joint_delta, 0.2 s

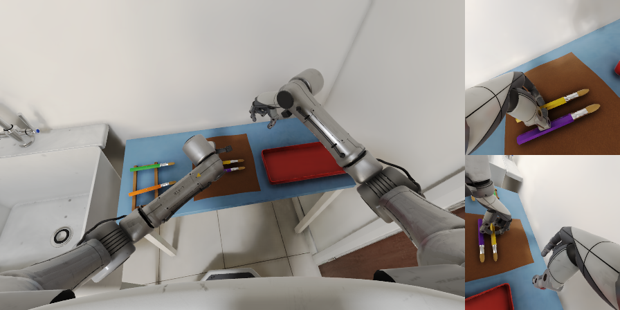R joints 33 27 -29 96 48 -72 -11, 670 -143 153, 0 0 -100, 63 78 0, 29, tips 13 19 134, 16 82 135, 7 47 80, -11 43 71. L joints 22 12 -46 88 5 -71 68, 588 30 9, -14 -24 -96, -97 -17 18, 0, tips 18 -39 122, 19 -62 123, 7 -49 68, -11 -46 60. Torso joints 829. Base. Head -3 56. Camera 127 -5 755, 56 -3 -83, -5 -100 0

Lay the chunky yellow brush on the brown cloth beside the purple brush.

R500500500500500500500501t500500500i500500500m500500500r500500500 L499502501501501500499500t500493498i501506497m500500500r500500500 B500500500 E501500
